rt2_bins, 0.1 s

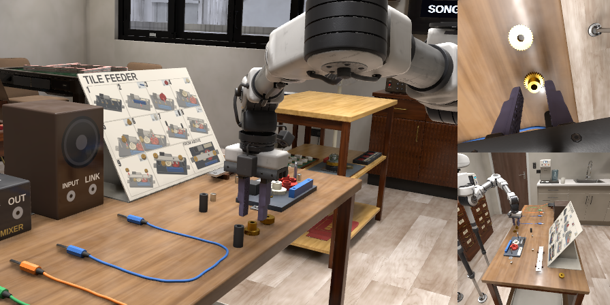R 575 36 43, 0 1 -100, -99 17 1, 30. Base. Camera 275 961 373, 35 -91 -22, -93 -37 5

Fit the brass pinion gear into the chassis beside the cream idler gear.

0 128 129 124 128 128 128 186 128 128 128
